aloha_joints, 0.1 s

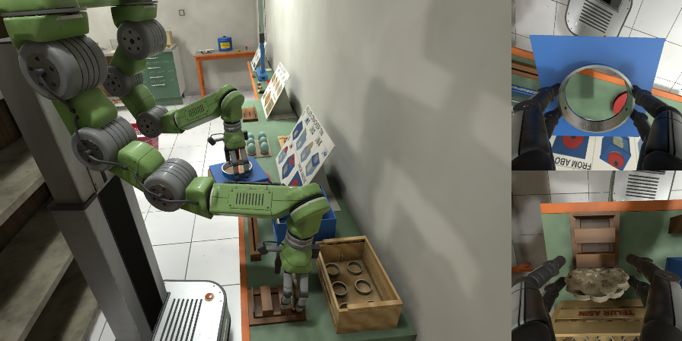R joints 11 11 32 50 43 -129 -63, 512 -294 69, -16 -2 -99, -13 99 0, 89, tips 18 -53 147, 18 51 147, -18 56 146, -18 -56 147. L joints -11 -43 59 96 120 148 63, 342 146 157, 0 0 -100, -38 92 0, 96, tips 18 55 147, 18 -57 148, -18 -57 148, -18 55 148. Torso joints 811. Base. Camera 504 -793 699, -9 86 -51, 100 6 -6
[-0.193, -0.743, 1.038, 1.678, 2.093, 2.586, 1.104, 0.76, 0.018, 0.055, 0.147, 0.018, -0.057, 0.148, -0.018, -0.057, 0.148, -0.018, 0.055, 0.148, 0.190, 0.191, 0.564, 0.881, 0.752, -2.244, -1.095, 0.70, 0.018, -0.053, 0.147, 0.018, 0.051, 0.147, -0.018, 0.056, 0.146, -0.018, -0.056, 0.147, 0.811, 0.000, 0.000, 0.000]

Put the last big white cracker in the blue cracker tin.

[-0.193, -0.744, 1.039, 1.678, 2.092, 2.587, 1.103, 0.64, 0.017, 0.019, 0.144, 0.020, -0.009, 0.141, -0.016, -0.009, 0.141, -0.016, 0.012, 0.142, 0.189, 0.190, 0.564, 0.881, 0.752, -2.244, -1.095, 0.74, 0.018, -0.055, 0.146, 0.018, 0.055, 0.147, -0.018, 0.054, 0.146, -0.018, -0.054, 0.147, 0.811, 0.000, 0.000, 0.000]
